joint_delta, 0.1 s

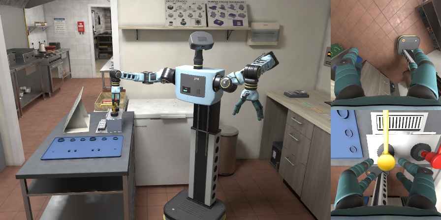R joints -53 64 67 108 77 -103 129, 293 -562 223, 2 -2 -100, -73 -69 0, 50, tips 18 -33 131, 19 33 131, -19 32 131, -19 -32 131. L joints 20 129 -20 106 -54 84 -90, 345 478 367, 0 0 -100, 0 -100 0, 112, tips 19 66 131, 19 -66 131, -19 -66 131, -19 66 131. Torso joints 832. Base. Camera 1654 940 820, -76 -57 -31, -61 80 1

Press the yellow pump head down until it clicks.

R504501514504504483502485t500512500i500488500m500488500r500512500 B500500500
